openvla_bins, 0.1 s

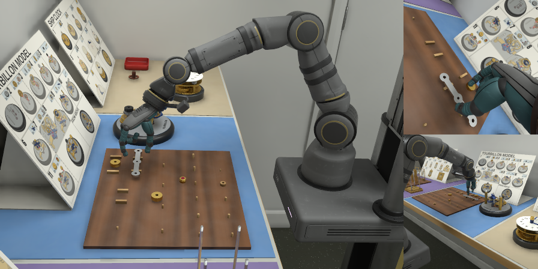R -158 39 1115, -3 91 40, -93 13 -35, 26, tips 13 13 104, 13 66 105, 5 36 62. Base. Camera 1477, 6 -88 -47

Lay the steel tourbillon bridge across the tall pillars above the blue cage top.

128 133 131 128 128 128 62 128 128 128 128 127 128 128 128 128 128 128 128
